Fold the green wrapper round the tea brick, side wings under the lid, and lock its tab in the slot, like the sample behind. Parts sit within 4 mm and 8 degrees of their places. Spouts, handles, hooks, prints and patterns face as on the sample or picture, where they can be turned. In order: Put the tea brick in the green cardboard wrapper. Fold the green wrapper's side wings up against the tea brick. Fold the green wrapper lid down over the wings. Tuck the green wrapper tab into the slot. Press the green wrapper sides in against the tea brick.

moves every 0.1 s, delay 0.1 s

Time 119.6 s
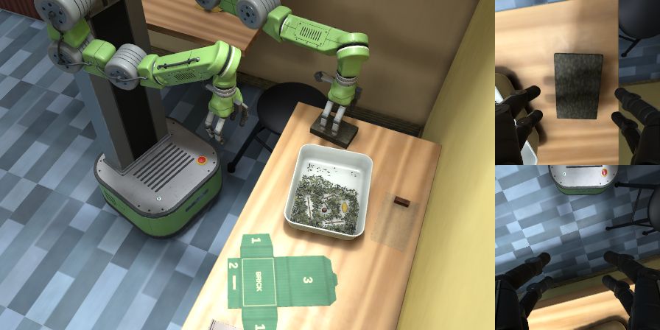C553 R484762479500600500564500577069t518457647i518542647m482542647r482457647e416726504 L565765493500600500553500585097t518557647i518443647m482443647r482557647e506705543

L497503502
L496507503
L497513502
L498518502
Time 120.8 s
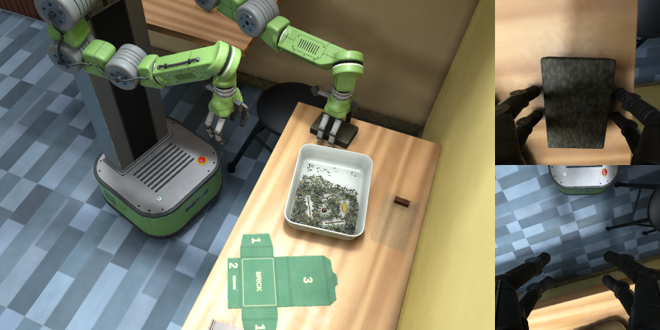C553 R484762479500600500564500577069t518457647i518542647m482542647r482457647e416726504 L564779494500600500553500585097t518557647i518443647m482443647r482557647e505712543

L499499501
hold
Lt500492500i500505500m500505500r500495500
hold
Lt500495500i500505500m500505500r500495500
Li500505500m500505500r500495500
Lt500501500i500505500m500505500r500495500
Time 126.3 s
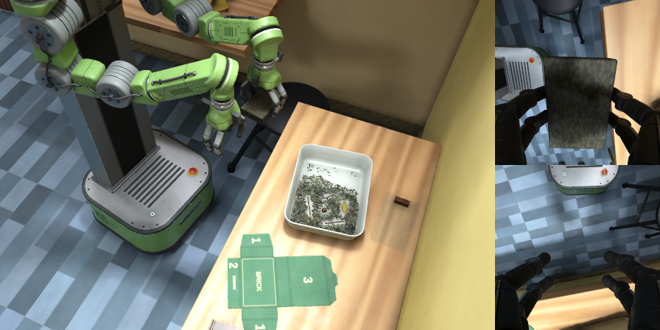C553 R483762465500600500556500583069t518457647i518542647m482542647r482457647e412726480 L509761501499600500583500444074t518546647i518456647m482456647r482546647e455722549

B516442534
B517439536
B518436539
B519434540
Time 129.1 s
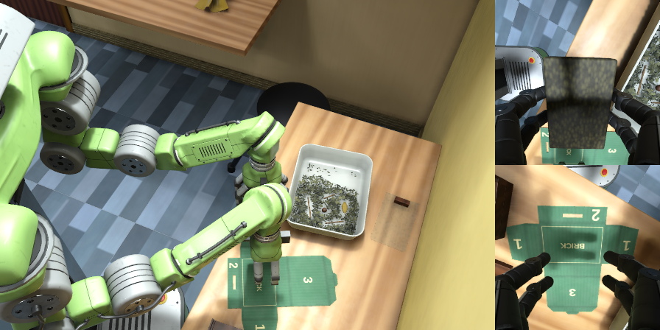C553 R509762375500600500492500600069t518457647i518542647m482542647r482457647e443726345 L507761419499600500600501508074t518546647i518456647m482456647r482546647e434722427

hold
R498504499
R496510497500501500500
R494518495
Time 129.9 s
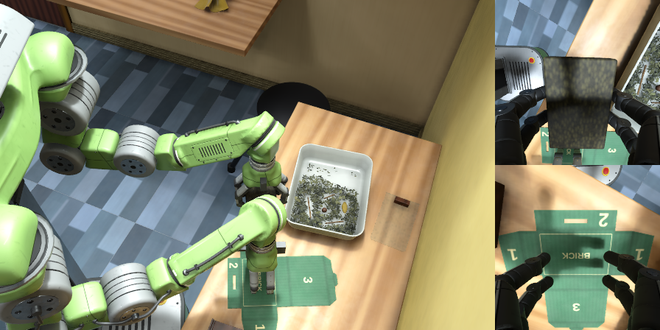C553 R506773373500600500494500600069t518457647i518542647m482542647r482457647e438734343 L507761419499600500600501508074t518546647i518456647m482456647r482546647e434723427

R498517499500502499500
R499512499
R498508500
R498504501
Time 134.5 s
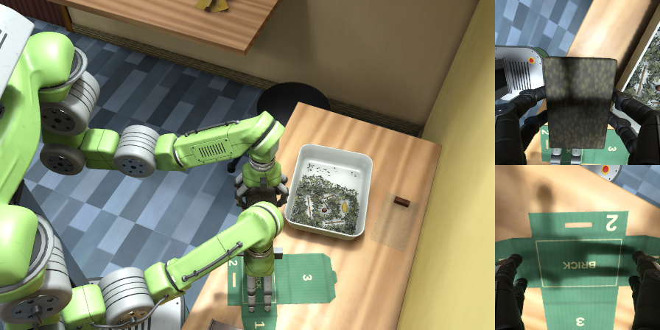C553 R505778373500600500496500600126t518421644i518579644m482579644r482421644e438737343 L507761419500600500600500508074t518546647i518456647m482456647r482546647e434723427

R499505500
R499503501
R499501503
R499501505
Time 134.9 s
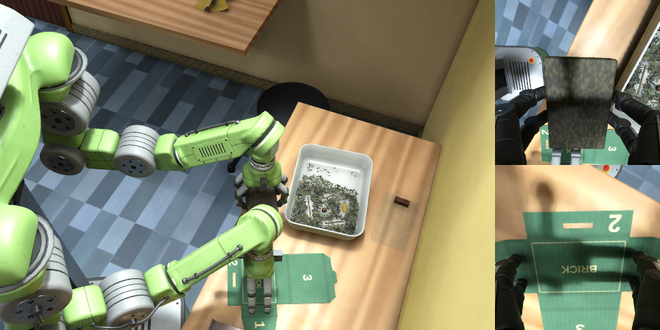C553 R505781374500600500496500600126t518420644i518579644m482579644r482420644e437738343 L507761419500600500600500508074t518546647i518456647m482456647r482546647e434723427

R499501508500499500500t500501501i500501500
R499501510500498500500m500499501r500502501
R499501510500498500500t500502502
R499501509500498500500t500503501i500501499
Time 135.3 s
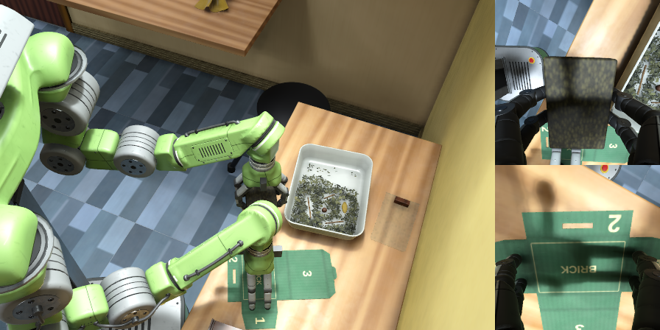C553 R505781377500600500495500600126t518420644i518579645m482579644r482420644e439738345 L507761419500600500600500508074t518546647i518456647m482456647r482546647e435723427

R499501507r500503502
R498501504
R498501502t500500499i500500501m500500499r500501500
Rr500500499
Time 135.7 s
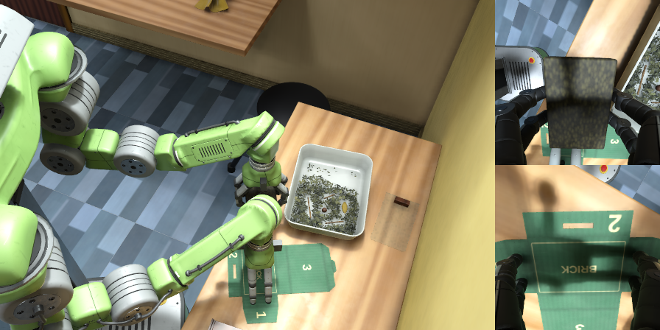C553 R505780380500600500493500600126t518421644i518580644m482579645r482421645e439738345 L507761419500600500600500508074t518546647i518456647m482456647r482546647e435723427

Ri500499501
Ri500499500
R499500500i500503497
R499497500i500505496r500502501
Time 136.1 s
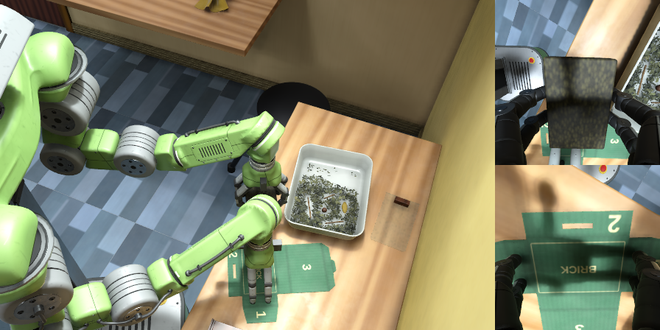C553 R505781380500600500493500600126t518420643i518580644m482579644r482420643e439738345 L507761419500600500600500508074t518546647i518456647m482456647r482546647e434723427

R499492499i500504496r500502502
R500482496i500500499m500500501
R500474491i500497502r500500501
R501471485502500500500i500497503r500500499
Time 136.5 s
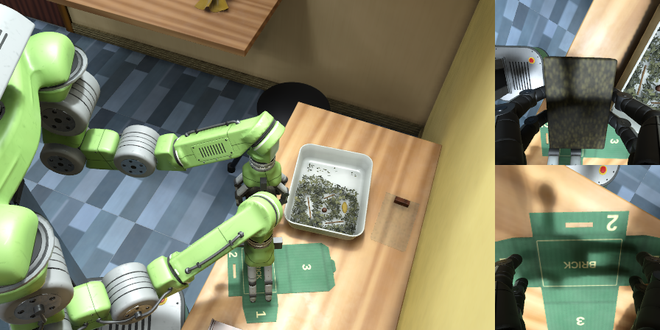C553 R506774378500600500493500600126t518421643i518582642m482580644r482421645e439734345 L507761419499600500600501508074t518546647i518456647m482456647r482546647e434723427

R502474479504500500500
R503477474506500500500r500499499 L499499496
R503480471507500501500 L499499491
R504484469508500501500 L498500484
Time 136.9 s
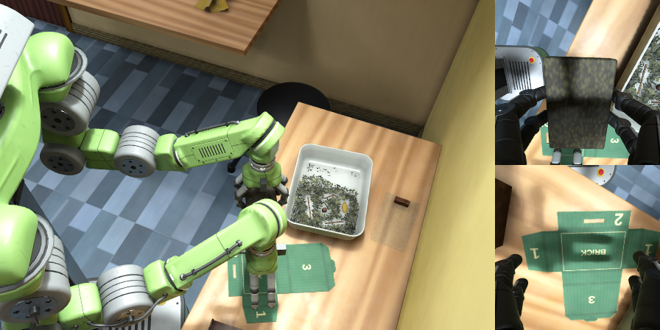C553 R507764369500600509493491599126t518421643i518580644m482580645r482421644e438729340 L507761418499600500600501508074t518546647i518456647m482456647r482546647e435723426

R504487467509500501500 L498501477
R504490466509500501500 L497503470
R503493467508500501500e501495492 L497504465500501500500e505511488
R503495470508501500500e501497493 L498505463e506511487
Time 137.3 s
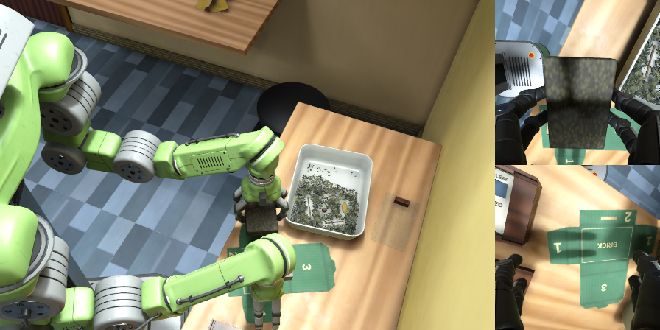C553 R509760355499598522494478597126t518421644i518580644m482579645r482420644e438726334 L506762406499600500600501507074t518546647i518456647m482456647r482546647e436725422

R503496474508501500500 L498507463e505508487
R502497478508500500500 L498509463e504507487
R501499483507500501500 L497512465e502505487
R501499488 L498514469499501499500e502505489
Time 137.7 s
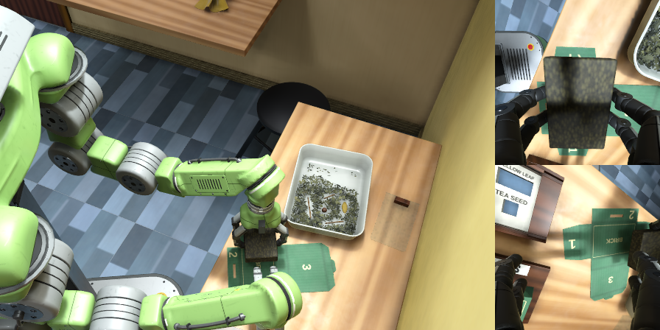C553 R510759346498594533494467594126t518421644i518580644m482579645r482420644e439726329 L506767390499600500600501507074t518546647i518456647m482456647r482546647e438728416

R500499493501500500500 L499515474
R499499497 L499515480
L499513487
R499499501 L499510492
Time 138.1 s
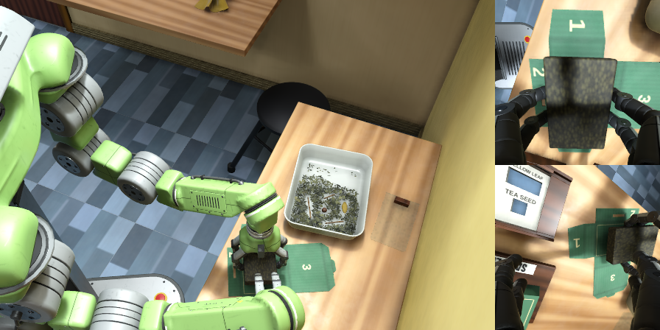C553 R510759343498594534494466594126t518421644i518580644m482579645r482420644e439725329 L506773381500600500600500506074t518546647i518456647m482456647r482546647e439731413

L499507496
hold
L499500500
hold
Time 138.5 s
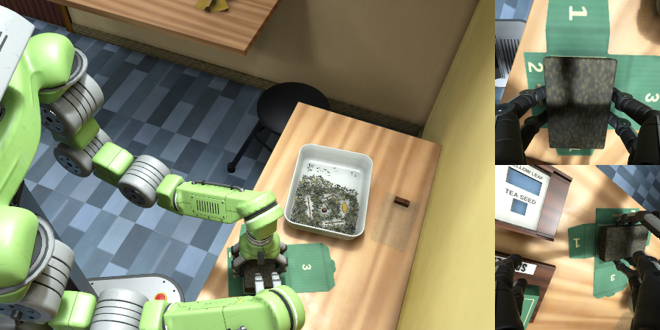C553 R510759344498594534494466594126t518421644i518580644m482579645r482420644e439725329 L506775380500600500600500506074t518546647i518456647m482456647r482546647e439733413

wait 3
R499499501 L500499501
hold
hold
L499499501
hold
Rt500508503i500492502m500492502r500508503
Rt500513503i500486502m500486502r500514503 L499501501
Rt500515502i500484502m500485501r500516502 L499503501
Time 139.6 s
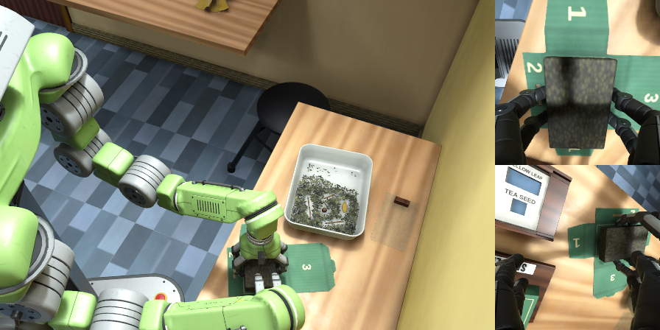C553 R510759344498594534494466594126t518428646i518572646m482571647r482428646e439725329 L506776380500600500600500506074t518546647i518456647m482456647r482546647e439733413

Rt500511501i500487500m500488500r500513500 L498505501
Rt500506500i500488500m500489500r500511500 L498505500
Rt500504500i500488500m500488500r500511500 L499505500
Rt500503500i500488500m500488500r500512500 L499503500
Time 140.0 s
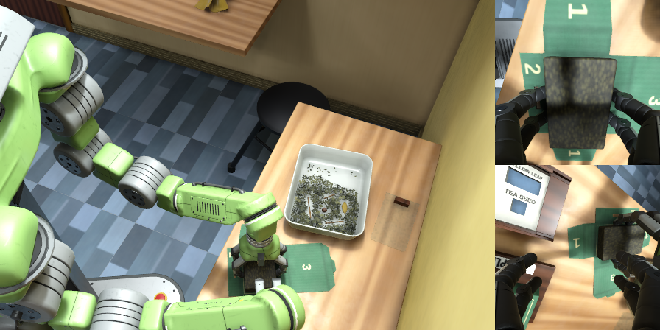C553 R510759344498594534494466594099t518440647i518555647m482555647r482444647e439725329 L506778380500600500600500506074t518546647i518456647m482456647r482546647e438735413

Rt500505500i500488500m500489500r500511500
Rt500508500i500488500m500488500r500511500
Rt500510500i500488500m500488500r500512500
Rt500510500i500488500m500488500r500512500 L499499501
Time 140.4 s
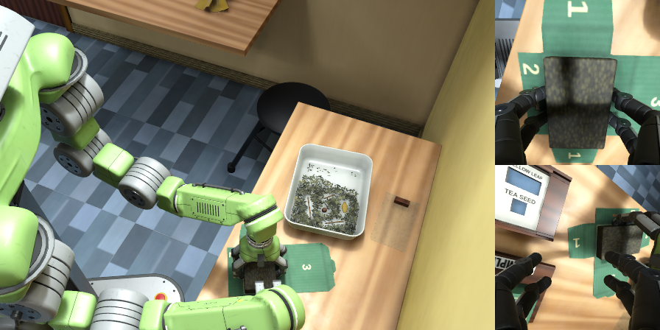C553 R510759344498594534494466594075t518449647i518540647m482541647r482458647e439725329 L506779380500600500600500506074t518546647i518456647m482456647r482546647e438735413

Rt500510500i500488500m500488500r500512500
Rt500509500i500488500m500488500r500512500
Rt500509500i500488500m500488500r500512500 Lt500497500i500505500m500505500r500494500
Rt500512500i500495500m500493500r500511500 Lt500501500i500500501m500500501r500500501
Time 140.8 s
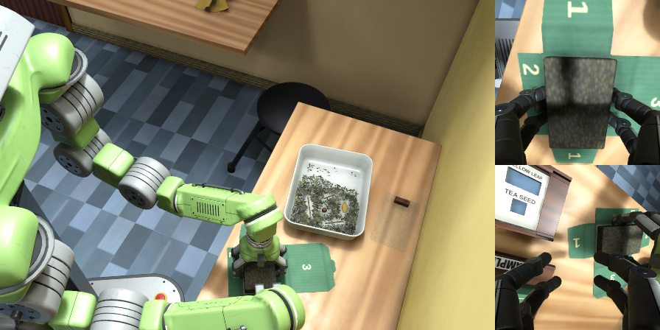C553 R510759344498594534494466594049t518461647i518526647m482527647r482473647e439725329 L506779380500600500600500506074t518547647i518456647m482456647r482546647e438735413

Rt500512500i500495500m500495500r500506500 L499496500i500499500m500499500r500501500
Rt500512500i500496500m500496500r500504500 L499492500t500502500i500499500m500499500r500501500
Rt500503499i500495499m500495499r500505499 L499489501t500502500i500498500m500498500r500502500
Rt500512496i500480493m500480493r500519493 L499488501t500503500i500498500m500498500r500502500
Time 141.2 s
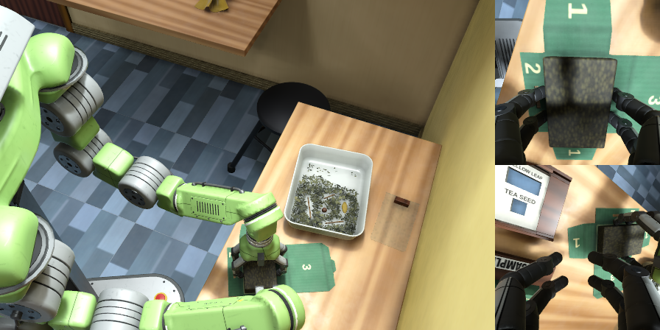C553 R510759344498594534494466594030t518475647i518520647m482521647r482480647e439725329 L506776380500600499600500506079t518549647i518454647m482453647r482548647e438734413

Rt500505500i500499500m500499500r500500499 L499486501501500500500t500505500i500493500m500493500r500505500
R499500501t500503501i500505502r500495502 L499484500t500503500
Rt500499502m500509503r500491503 L499486500
R499499501
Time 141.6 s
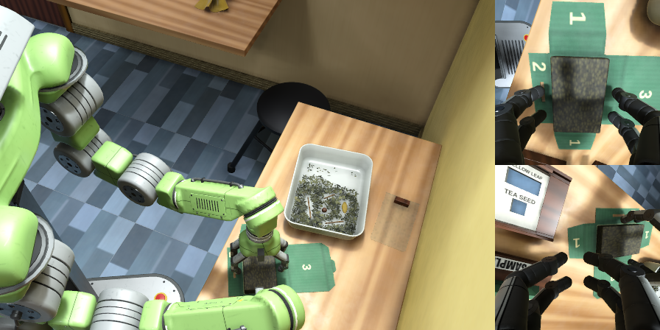C553 R510759344498594534494466594023t518480647i518519646m482518646r482482646e439726329 L506770380500600500600500506089t518553647i518448647m482447647r482553647e439730412

hold
hold
hold
R499500501501500500500 L498498502498496500500t500491500i500504500m500505500r500495500
R499501501502500500500 L497496504496492500500t500485500i500510500m500510500r500490500
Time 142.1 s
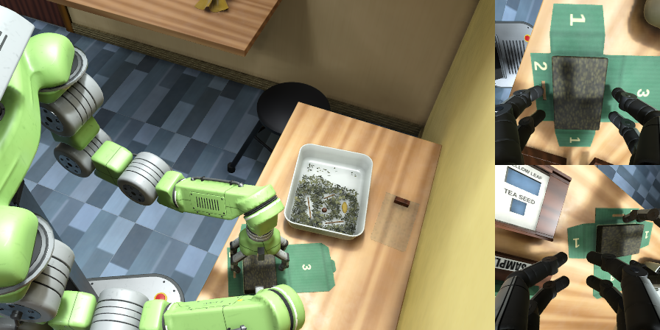C553 R510759344498594534494466594024t518480647i518520647m482520646r482480646e439726329 L506770380500600500600500506089t518552647i518447647m482447647r482553647e439730413

R499502500503500500500 L496495508494487500500i500511500m500511500r500489500e494499509
R499503500504500500500 L495493510492482501500t500495500i500511500m500511500r500489500
R499505501505500500500e502511497 L494492515491478502500t500499500i500511500m500512500r500488500e497500507
R499506502505500500500e502508498 L494492519490476502500t500498500i500512500m500512500r500488500e490504515
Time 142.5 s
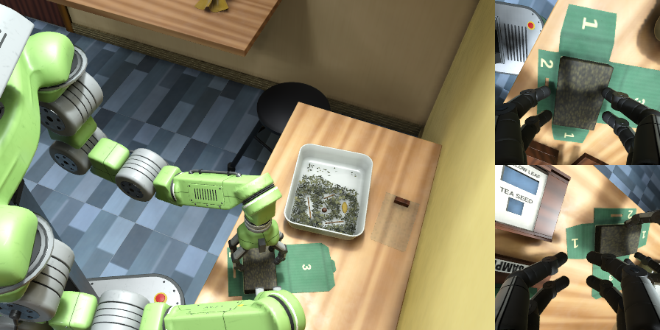C553 R510760344498592540494460592024t518480647i518520647m482520646r482480646e439728328 L504767384500599489595503532062t518539647i518461647m482462647r482538647e436730417

R499507502505500500500 L494492522490476503500t500492500i500512500m500512500r500488500
R499509501506500500500 L494493523490476504500t500488500i500513500m500512500r500487500
R499511501506500500500 L495496524490477505500t500488500i500511500m500511500r500489500
R499511502505500501500 L497498524490477506500t500488500i500506500m500506500r500494500
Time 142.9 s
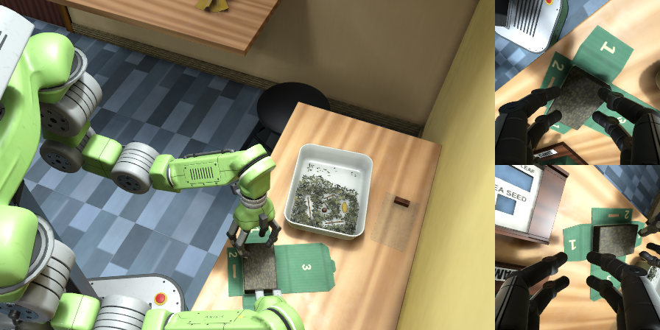C553 R510764345497589546494454588024t518480647i518520647m482520647r482480646e439732327 L502765392502597476580513558039t518529647i518474647m482474647r482525647e431734424

R499511502505500500500 L498500525490477507500t500494500i500504500m500504500r500496500
R500511502505500500500 L498502525490477508500t500497499i500506498m500506498r500494498
R500511502505500500500 L499504525490478508500t500499500i500501500m500501500r500499500
R499511502505500500500 L500506524490479509500t500499500
